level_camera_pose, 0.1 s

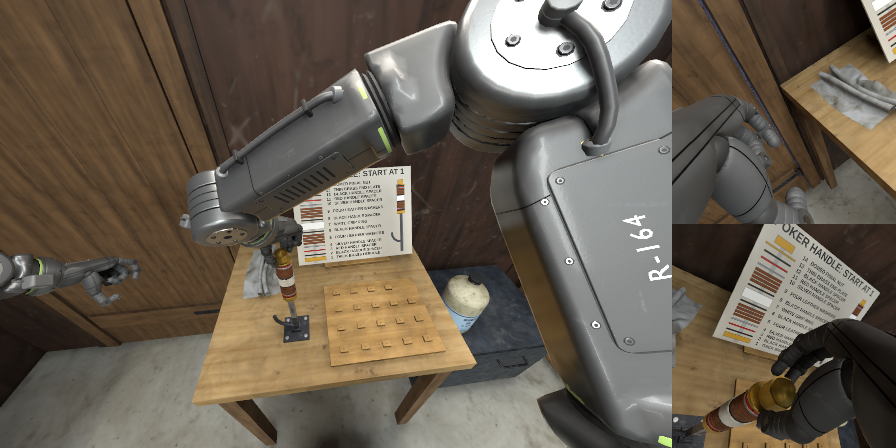R -109 323 308, 0 100 1, 34 0 94, 31, tips 12 18 105, 20 61 105, 5 62 106, -9 35 48, -18 34 44. L -456 422 298, 34 94 -2, -5 0 -100, 26, tips 13 -13 91, 13 -66 91, 6 -37 63, -8 -33 55, -18 -33 50. Base. Camera 622, 0 62 78, 100 0 0
R473581327500600501534500594031t500500500i500500500m500500500r500500500l500500500 L386605325534594498495500400026t500500500i500500500m500500500r500500500l500500500 B500500500

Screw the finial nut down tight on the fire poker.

R473581327500600500481500598034t501498500i500502500m500502500r500499504l501499504 L386605324534594498495500400025t500499500
